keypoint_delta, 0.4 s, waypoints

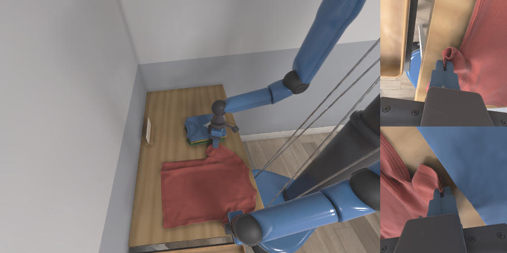R 84 776 532, -6 97 -23, 25 24 94, 4. L 113 778 155, -5 97 24, -16 -24 96, 3. Base. Camera 815, -5 76 65, 100 6 0

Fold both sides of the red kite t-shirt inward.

R513493518484497497487497486 L508495484490497507492497517 B500500500
